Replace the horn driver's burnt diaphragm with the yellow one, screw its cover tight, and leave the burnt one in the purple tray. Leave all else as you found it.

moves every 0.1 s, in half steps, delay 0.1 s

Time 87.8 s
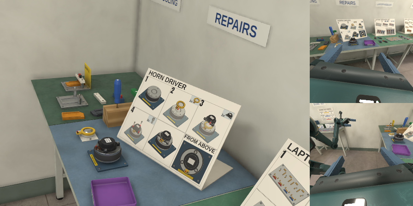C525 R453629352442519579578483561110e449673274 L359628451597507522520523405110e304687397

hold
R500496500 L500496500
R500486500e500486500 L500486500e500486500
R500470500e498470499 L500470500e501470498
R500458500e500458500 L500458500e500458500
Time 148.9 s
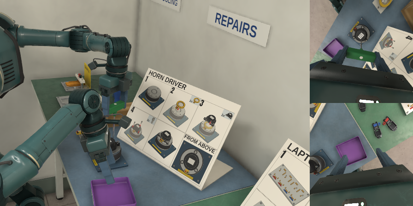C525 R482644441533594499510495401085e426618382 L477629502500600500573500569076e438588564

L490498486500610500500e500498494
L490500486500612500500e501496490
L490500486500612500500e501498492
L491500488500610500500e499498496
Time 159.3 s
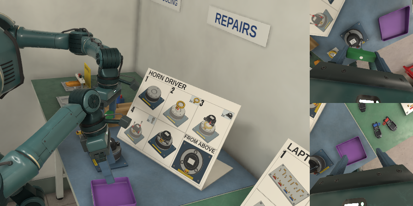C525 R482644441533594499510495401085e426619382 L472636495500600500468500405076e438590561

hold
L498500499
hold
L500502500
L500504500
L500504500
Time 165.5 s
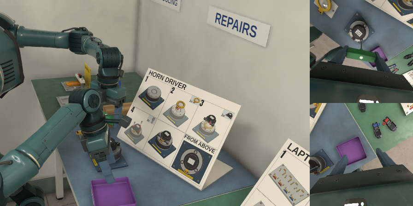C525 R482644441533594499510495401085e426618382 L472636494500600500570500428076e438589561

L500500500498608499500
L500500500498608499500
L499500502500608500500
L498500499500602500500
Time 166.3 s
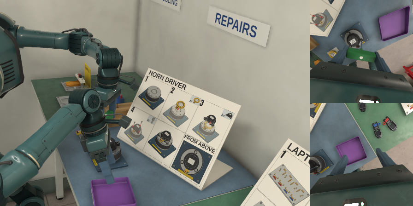C525 R482644441533594499510495401085e426618382 L472636494500600500469500405076e438590561

L500506500
L500502500500500500500
hold
hold
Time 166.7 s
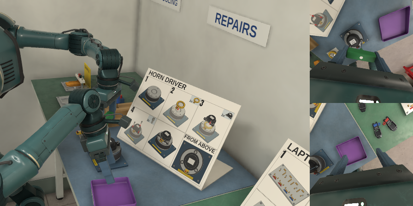C525 R482644441533594499510495401085e426618382 L472637494500600500469500405076e438591561

L500506500500494500500e499498504
L500508500500480500500e499500504
L500508500500446500500e499504504
L500508500499412502500e499508502
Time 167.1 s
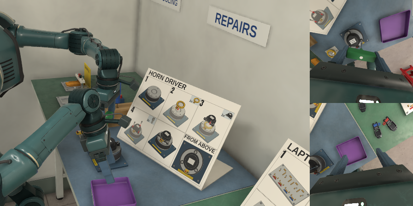C525 R482644441533594499510495401085e425618382 L472637494501600500487500401076e438590561

L500508500499396502500e500508500
L500508500499390502500e500506500
L500508500500392500500e500506500
L500508500499392502500e500508500
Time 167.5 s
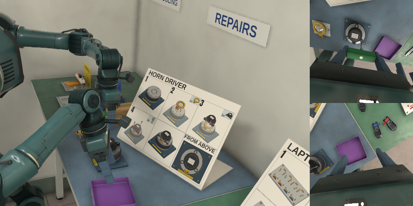C525 R482644441533594499510495401085e426618382 L472637494500600500560500420076e438591561

L500510500499392502500e501508498
L500510500499392502500e501508498
L500510500499390502500e501510496
L500510500499390502500e501510498
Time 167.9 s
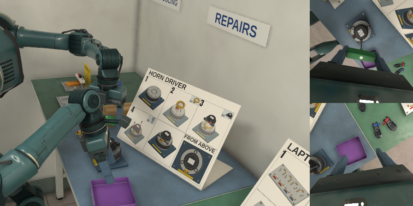C525 R482644441533594499510495401085e426618382 L472637495500600500599500487076e438591561

L500510500499390502500e501508498
L500510500499392502500
L500510500499392502500
L500510500499392502500
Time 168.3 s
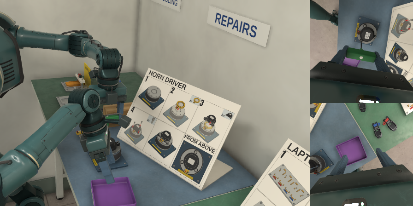C525 R482644441533594499510495401085e426618382 L472637495500600500579500562076e438593561

L500510500499390502500
L500510500500390500500e500506500
L500510500500390500500
L500510500499392502500
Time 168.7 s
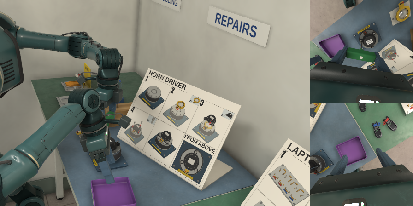C525 R482644441533594499510495401085e426618382 L472637495500600500510500599076e438594561

L500510500499392502500
L500510500500390500500
L500510500500390500500e500508500
L500510500500392500500
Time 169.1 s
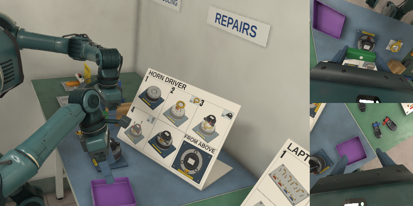C525 R482644441533594499510495401085e426618382 L472637495500600500436500577076e438595561

L500510500500392500500
L500510500500390500500
L500510500500390500500
L502510501500398500500e497510501
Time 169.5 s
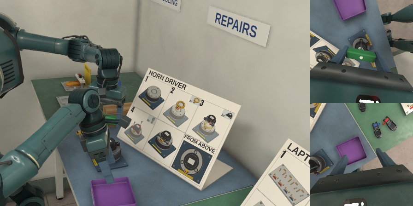C525 R482644441533594499510495401085e426618382 L472637495500600500402500518076e438597560

L502504501500436500500
L502498501500474500500
L500494500
L500492500500506500500
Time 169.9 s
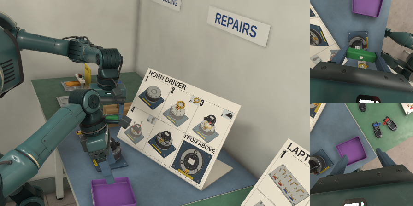C525 R483645441533594499510495401085e426618382 L472636495500600500402500479076e438598560

L500494500500546500500
L502498501500586500500
L502500501500604500500
L499500502498608499500
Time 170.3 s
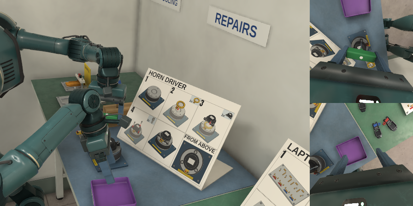C525 R482644441533594499510495401085e426618382 L472636495500600500405500531076e438596560

L500500500498608499500e499490508
L500500500500608500500
L502500501500608500500
L500500500500610500500
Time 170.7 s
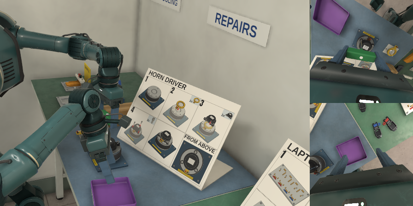C525 R482644441533594499510495401085e425617382 L472636495500600500447500585076e438595561

L500498500500608500500
L501498498500608500500e500490500
Re502506501 L501500498500608500500
L500500500500608500500e502488501
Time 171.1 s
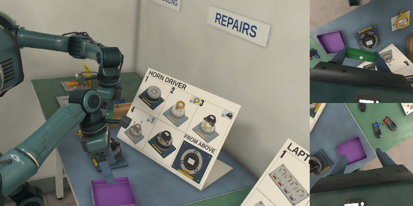C525 R482644441533594499510495401085e425618382 L472636495500600500534500594076e438593561

L500500500500608500500
L502498501498610499500
L501500498498610499500
L500500500501608498500
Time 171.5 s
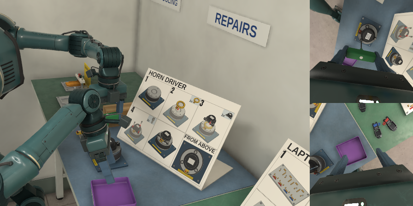C525 R482644441533594499510495401085e426619382 L472636495500600500592501540076e438592561

L498500499501608498500e499492502
L498500499500610500500
L500500500500608500500
L500502500500608500500
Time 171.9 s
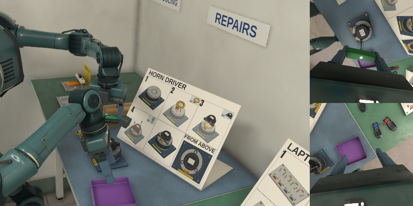C525 R482644441533594499510495401085e425618382 L472636494500600500592500462076e438591561

L500500500500608500500
L498498499500608500500e499494504
L498498499500608500500
L500500500500610500500
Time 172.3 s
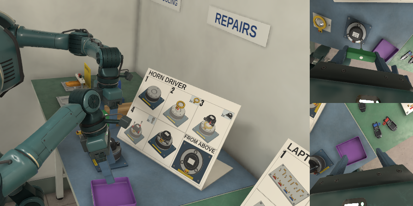C525 R482644441533594499510495401085e425618382 L472636494500600500537500407076e438590561

L500500500498610499500
L499500502498602499500e501496503
L499502502500564500500
L500502500
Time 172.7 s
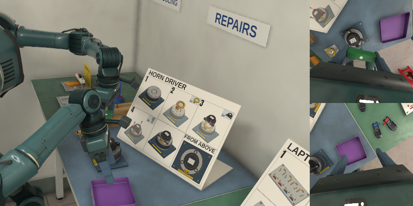C525 R482644441533594499510495401085e426618382 L472636495500600500470500405076e438590561

L501504498
L500508500
L500508500498500499500
hold
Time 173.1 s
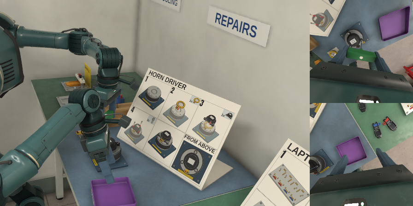C525 R482644441533594499510495401085e426618382 L472636495500600501469500405076e438590561

hold
L501504498500500500500
L501500498
L501500496
L504500495
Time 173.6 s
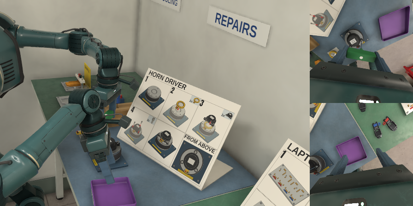C525 R482644441533594499510495401085e426618382 L472636495500600501468501405076e438590561

hold
L501502496
L501504498
hold
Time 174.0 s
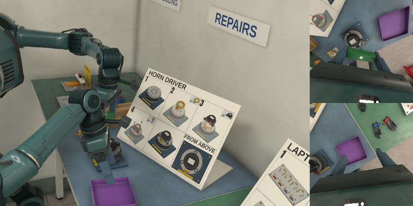C525 R482644441533594499510495401085e426618382 L472636494499600501469501405076e438590560

L499506502
hold
hold
hold
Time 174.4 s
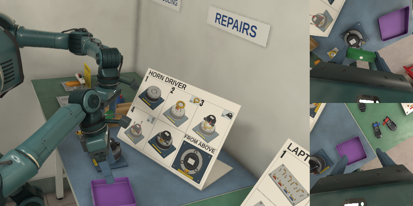C525 R482644441533594499510495401085e426618382 L472636494500600500469500405076e438590561

L499504502
L499502502
L499500502
L499498504
L497500503
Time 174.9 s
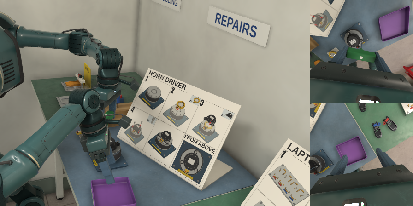C525 R482644441533594499510495401085e426618382 L472636494500600500469500405076e438590561

L497500503
L499502502
L499504502
L500506500
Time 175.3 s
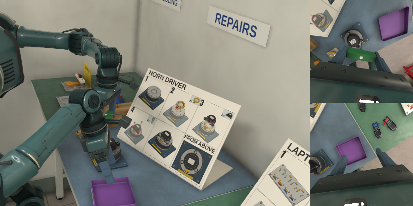C525 R482644441533594499510495401085e426618382 L472636495501600499469500405076e438590562

L501504498
hold
hold
hold
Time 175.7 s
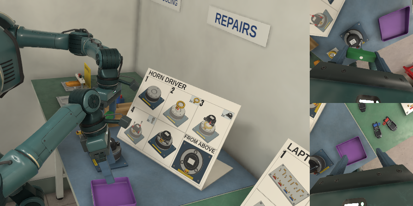C525 R482644441533594499510495401085e426618382 L472637494500600500469500405076e438591561

L500506500500494500500
L500508500500480500500
L500508500500446500500
L501508498499412502500e501502496
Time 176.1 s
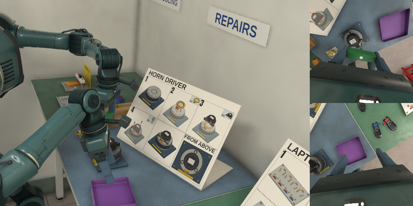C525 R482644441533594499510495401085e426618382 L472637494500600500479500402076e438591561

L501508498499396502500e501500498
L501508498500392500500
L500508500500392500500
L502508501499392502500
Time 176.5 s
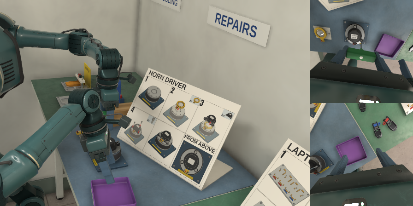C525 R482644441533594499510495401085e426618382 L472637494500600500552500415076e438591561

L502508501499390502500
L501508498499390502500e501504498
L501510498500392500500
L500510500500390500500
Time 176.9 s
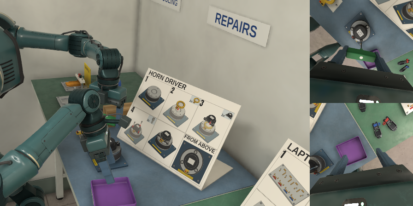C525 R482644441533594499510495401085e426619382 L472637494500600500595500468076e438592561

L502510501499390502500
L502510501499390502500
L500510500500392500500
L500510500500392500500e499504504
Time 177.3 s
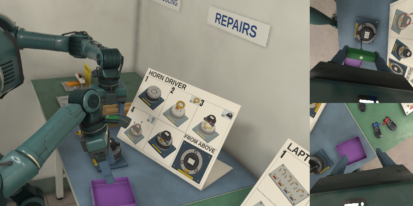C525 R482644441533594499510495401085e426619382 L472637494500600500584500554076e438594560

L502510501498392499500
L502510501497390501500
L502510501500390500500
L500510500500390500500
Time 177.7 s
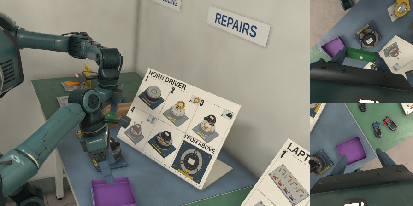C525 R482644441533594499510495401085e426618382 L472637495500600500520500598076e438594560

L500510500500392500500
L500510500498392499500e499510502
L500510500500390500500e500506500
L502510501500390500500
